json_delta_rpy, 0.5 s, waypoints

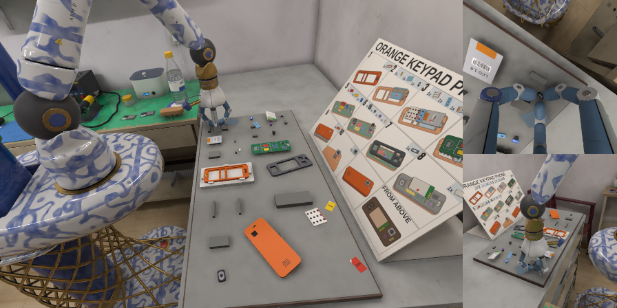R 415 193 16, 0 0 -100, 12 99 0, 14, tips 0 -15 133, 13 7 133, -13 8 132. Base. Camera 373 -513 453, 8 77 -63, 97 -21 -12

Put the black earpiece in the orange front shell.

{"arm": {"position": {"x": 0.0, "y": 0.1, "z": -2.1}, "grip": 0.03, "thumb": {"thumb_x": 0.0, "thumb_y": 5.0, "thumb_z": 0.0}, "index": {"index_x": -5.0, "index_y": -3.0, "index_z": 0.0}, "middle": {"middle_x": 4.0, "middle_y": -3.0, "middle_z": 0.0}}, "base": {"forward": 0.1, "left": -0.1, "turn_left": 0.0}}
